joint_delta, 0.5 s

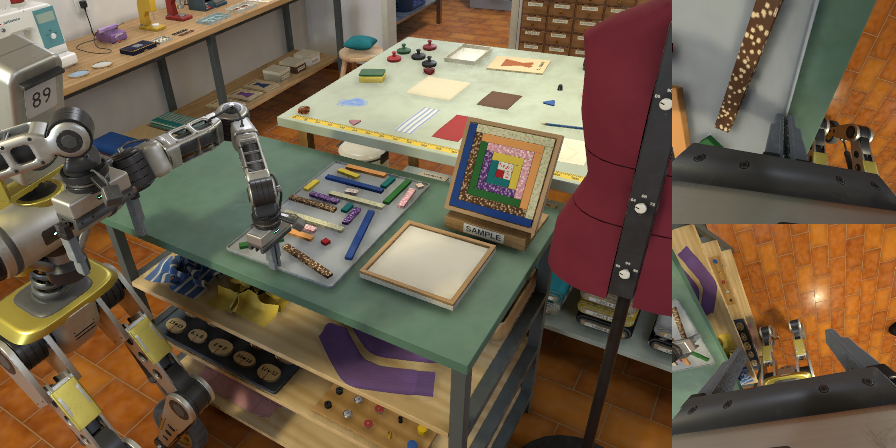R joints 150 17 -120 79 -34 98 -131, 394 -86 369, 0 0 -100, 0 -100 0, 110. L joints 110 79 -122 121 87 -78 41, 346 340 19, 0 0 -100, -1 -100 0, 4. Torso joints 321. Base. Camera 1178 -531 927, -49 67 -56, 84 54 -8

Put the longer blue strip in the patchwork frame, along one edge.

L487461508520500510557515 B500500500
